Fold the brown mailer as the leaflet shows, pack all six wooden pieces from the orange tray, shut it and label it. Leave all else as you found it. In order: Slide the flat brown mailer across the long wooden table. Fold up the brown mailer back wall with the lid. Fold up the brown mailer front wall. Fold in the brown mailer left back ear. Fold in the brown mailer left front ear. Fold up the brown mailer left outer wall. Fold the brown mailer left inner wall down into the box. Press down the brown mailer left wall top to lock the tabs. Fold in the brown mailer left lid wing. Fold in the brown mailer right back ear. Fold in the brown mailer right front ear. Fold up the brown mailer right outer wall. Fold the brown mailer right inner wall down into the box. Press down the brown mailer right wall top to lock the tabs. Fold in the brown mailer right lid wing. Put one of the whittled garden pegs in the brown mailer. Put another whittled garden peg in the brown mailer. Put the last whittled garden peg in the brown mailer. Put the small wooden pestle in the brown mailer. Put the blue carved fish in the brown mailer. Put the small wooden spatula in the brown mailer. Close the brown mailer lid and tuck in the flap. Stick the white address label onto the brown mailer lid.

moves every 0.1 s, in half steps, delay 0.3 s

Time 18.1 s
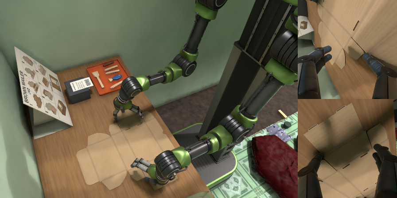C549 R487745438523597501597477505126t500428645i512572647m488572647e558697492 L505741361441571539559570460078t500548645i512453647m488453647e601695392

R580504545 L579504546
R580504545t500503502 L582504547
R574504540 L576504543
R562504534 L565502537t500507499
R545504524 L545502527
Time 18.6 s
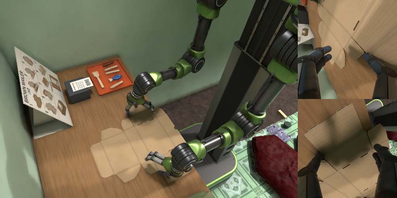C549 R502745446522597501597478505126t500428645i512572647m488572647e571699503 L521741370441571539558570460078t500548646i512453647m488453647e616698401

R526504515
hold
hold
L505502504
Rt500505501
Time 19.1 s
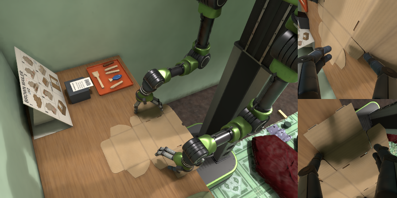C549 R510745451523597501597477505126t500427646i512572647m488572647e578698509 L529741374441571539558571460079t500549645i512453647m488453647e623699406

hold
R501504502 L501502502t500506500 B499500500
R500504500t500505502 L497502500 B497500500
R495504496t500505502 L493502498 B495500500
R492504496 L490502497 B494500500
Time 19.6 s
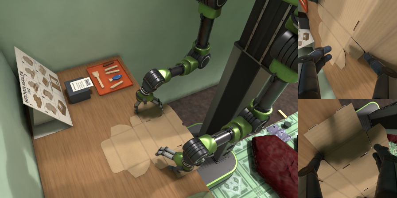C549 R510745451523597501597477505126t500427645i512572647m488572647e578698509 L529741374441571539559571460079t500549645i512453647m488453647e624699406

R488504494 L486502495t500505500 B492500500
R483504490 L482502493 B490500500
R479504488 L479504488 B488500500
R476504488t500506502 L476502488 B487500500
R472504486 L472502486 B485500500
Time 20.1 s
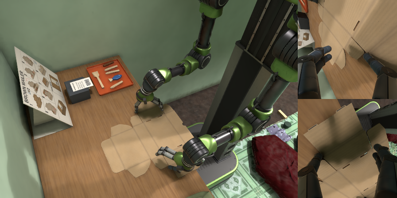C549 R511745451523597501597477505126t500427645i512572647m488572647e579698508 L529741374441571539559571460079t500549645i512453647m488453647e624699406

R469504485 L469502485 B484500500
R468504484 L468502484 B484500500
R467504482 L468502484 B484500500
R466504481t500505502 L465502483 B483500500
R466504481 L464502482 B482500500
